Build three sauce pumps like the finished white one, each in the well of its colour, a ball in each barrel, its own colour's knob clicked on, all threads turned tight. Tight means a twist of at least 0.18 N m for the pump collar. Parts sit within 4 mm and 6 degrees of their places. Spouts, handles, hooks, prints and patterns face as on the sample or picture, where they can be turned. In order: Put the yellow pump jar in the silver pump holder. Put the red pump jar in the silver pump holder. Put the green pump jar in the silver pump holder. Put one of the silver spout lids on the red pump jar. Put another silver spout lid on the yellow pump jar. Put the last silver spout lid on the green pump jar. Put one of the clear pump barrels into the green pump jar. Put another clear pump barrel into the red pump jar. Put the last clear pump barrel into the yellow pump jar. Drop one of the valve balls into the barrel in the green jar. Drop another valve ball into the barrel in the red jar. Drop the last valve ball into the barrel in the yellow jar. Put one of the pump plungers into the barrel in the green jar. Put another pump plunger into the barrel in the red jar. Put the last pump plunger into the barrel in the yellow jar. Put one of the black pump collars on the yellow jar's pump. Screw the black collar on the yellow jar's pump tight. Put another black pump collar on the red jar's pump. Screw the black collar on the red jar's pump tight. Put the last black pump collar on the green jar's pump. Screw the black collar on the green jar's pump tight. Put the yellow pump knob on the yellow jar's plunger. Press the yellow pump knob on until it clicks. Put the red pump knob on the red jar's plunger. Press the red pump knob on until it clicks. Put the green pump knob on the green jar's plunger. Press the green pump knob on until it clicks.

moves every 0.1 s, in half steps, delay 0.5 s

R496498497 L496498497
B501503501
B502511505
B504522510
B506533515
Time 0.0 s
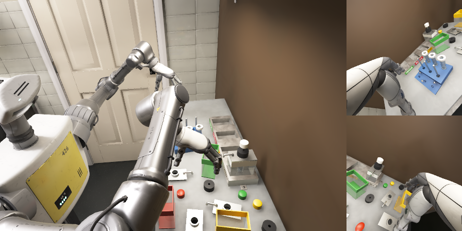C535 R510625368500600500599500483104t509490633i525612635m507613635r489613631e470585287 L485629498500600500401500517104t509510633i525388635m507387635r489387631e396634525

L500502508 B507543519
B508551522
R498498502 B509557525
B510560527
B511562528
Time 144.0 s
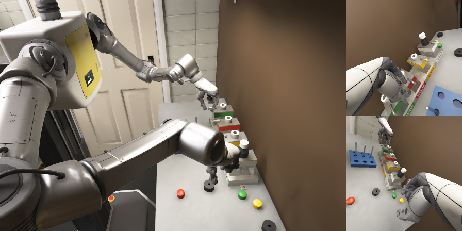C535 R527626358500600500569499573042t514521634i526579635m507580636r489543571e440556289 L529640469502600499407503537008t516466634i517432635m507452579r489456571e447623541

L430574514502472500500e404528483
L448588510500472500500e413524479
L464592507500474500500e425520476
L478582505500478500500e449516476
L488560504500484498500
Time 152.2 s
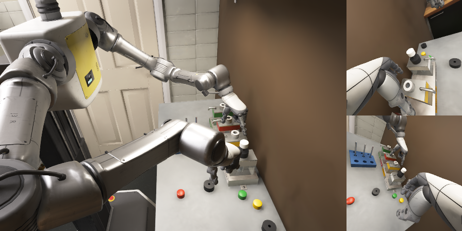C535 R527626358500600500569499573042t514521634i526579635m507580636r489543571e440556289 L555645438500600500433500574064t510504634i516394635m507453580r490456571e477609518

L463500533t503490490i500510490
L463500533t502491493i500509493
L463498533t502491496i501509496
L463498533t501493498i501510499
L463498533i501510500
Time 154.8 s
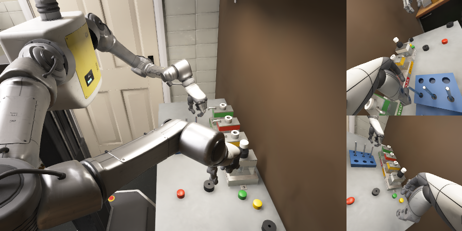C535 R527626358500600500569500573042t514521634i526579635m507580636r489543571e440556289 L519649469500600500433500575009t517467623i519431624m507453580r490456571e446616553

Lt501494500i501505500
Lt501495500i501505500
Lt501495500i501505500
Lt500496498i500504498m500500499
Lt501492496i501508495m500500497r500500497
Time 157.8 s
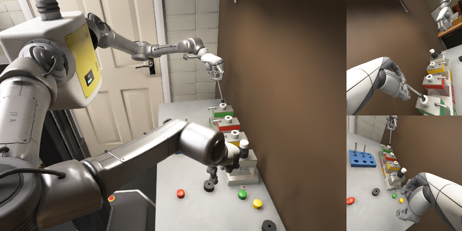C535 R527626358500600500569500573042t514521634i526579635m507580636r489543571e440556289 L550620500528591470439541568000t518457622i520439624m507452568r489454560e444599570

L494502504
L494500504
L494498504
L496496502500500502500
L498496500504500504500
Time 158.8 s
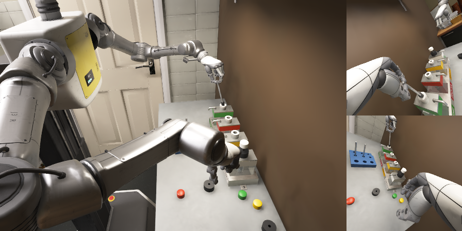C535 R527626358500600500569500573042t514521634i526579635m507580636r489543571e440556289 L550624501527592472439539569000t518457622i520439624m507452568r489454560e444600570

L517498479519500517500
L515502482516500512500
L510502484512500510500
L504502492
hold
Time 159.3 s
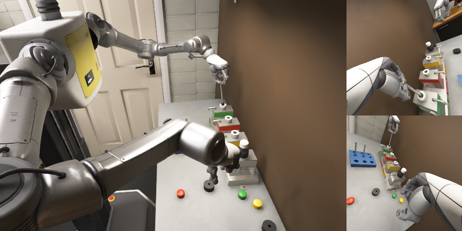C535 R528626358500600500569500573042t514521634i526579635m507580636r489543571e440556289 L554623496514598486435519573000t518457622i520439624m507452568r489454560e457594565

L498500502
hold
L498504502
L500520500500500500500
L500540500
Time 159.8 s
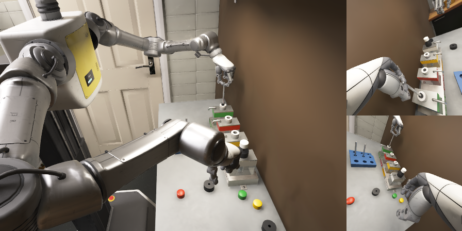C535 R527626358500600500569500573042t514521634i526579635m507580636r489543571e440556289 L557623493506600495434507574000t518457622i520439623m507452568r489454560e465591561

L500558500
L498568502
L498572502
L496572502
L496564502
L496552502
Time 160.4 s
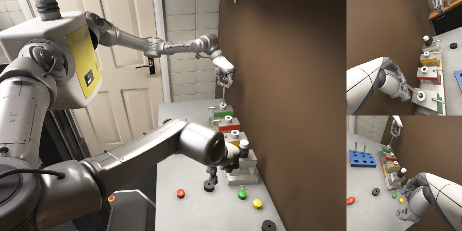C535 R527626358500600500569499573042t514521634i526579635m507580636r489543571e440556289 L557628493506600495434508575000t518457622i520439623m507452568r489454560e464594559

L498532502
hold
hold
L496504502
Lt502492497i501509496r500499500
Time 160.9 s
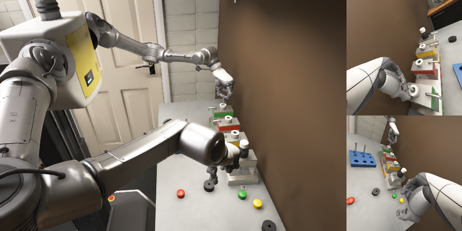C535 R527626358500600500569500573042t514521634i526579635m507580636r489543571e440556289 L557644493506600495434507575000t518457622i520439623m507452568r489454560e462600556

L496504502500498502500t500497499i500503499
Lt500501500i500499500r500501500
Lr500501500
Lt500501500i500499500
L498500502500500498500t500501500
Lt500503500i500497500
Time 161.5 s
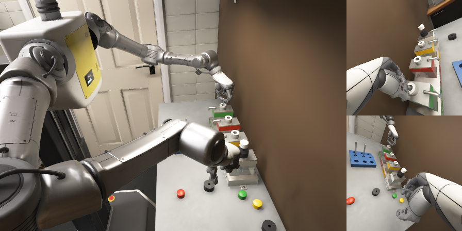C535 R527626358500600500569499573042t514521634i526579635m507580636r489543571e440556289 L557646493506600495434507574000t518458622i520439623m507452568r489454560e462601556

Lt499506500i499494500m500501504r500501503
Li499495500m500501507r500501506
Li499498500m500502508r501501508
L498492502t500502500m500500507
L498470502t500502500m500500505r500501504
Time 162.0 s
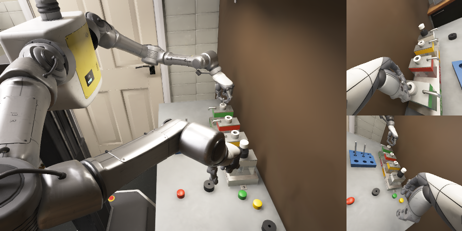C535 R527626358500600500569500573042t514521634i526579635m507580636r489543571e440556289 L557647493505600496433507574000t518460622i519437624m507452568r489455560e461601556

L492448498r500500503
L470446487502500502500r500500502
L447458474m500499501
L423480464502500502500
L407498455502500502500
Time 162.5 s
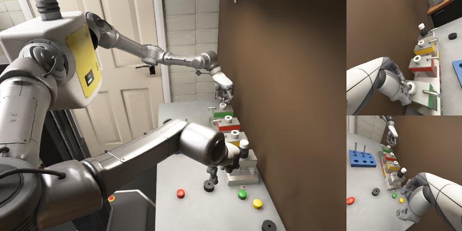C535 R527626358500600500569500573042t514521634i526579635m507580636r489543571e440556289 L557646493505600495433507574007t517466622i518432624m507454577r489456569e462600557

L401512451502500504500
L401518451
L403524451502502504500
L403526453502502504500
L403530453502502504500
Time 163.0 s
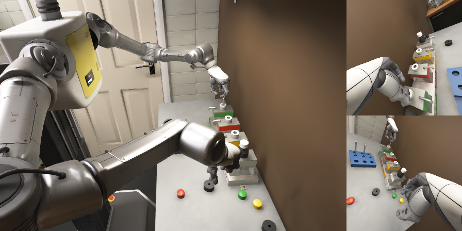C535 R527626358500600500569500573042t514521634i526579635m507580636r489543571e440556289 L546636487505600497433505574008t517467622i518432624m507453580r489456571e456601560

L409532455502500504500
L427534464
L449530476
L474518489500502502500
L492506498
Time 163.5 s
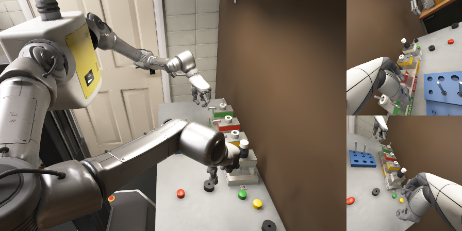C535 R527626358500600500569500573042t514521634i526579635m507580636r489543571e440556289 L521642474502600499433502574009t517467622i518432624m507453580r489456571e446611559

hold
hold
L498514504
L498528504t500499500i500502500
L498536502t500496500i500505500
